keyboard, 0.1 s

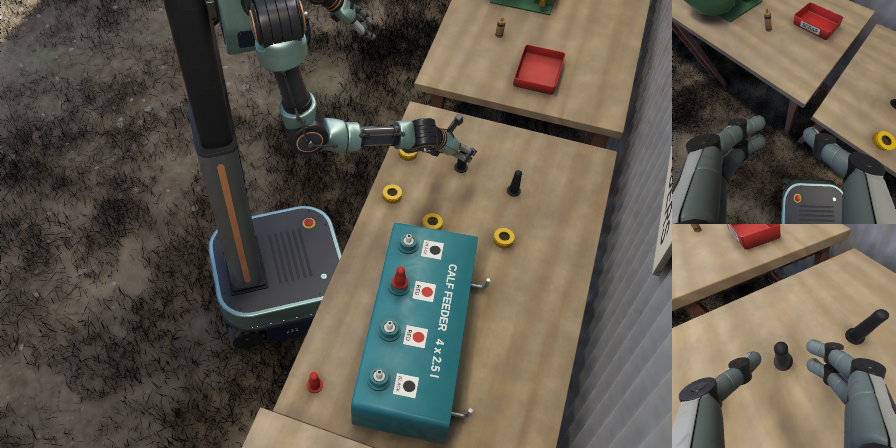R 308 1567 1391, 52 72 45, 65 0 -76, 50, tips 0 -34 146, 12 33 147, -12 33 147. L 58 1453 1765, 63 76 15, 24 0 -97, 41, tips 0 30 146, 12 -29 147, -12 -28 147. Base. Camera 1685, -2 81 58, 100 3 0

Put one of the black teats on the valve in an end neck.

R> d2 f11 w3 q1 x7 thumb 0 -2 -1 index 0 2 -1 middle 0 2 -1 L> x1
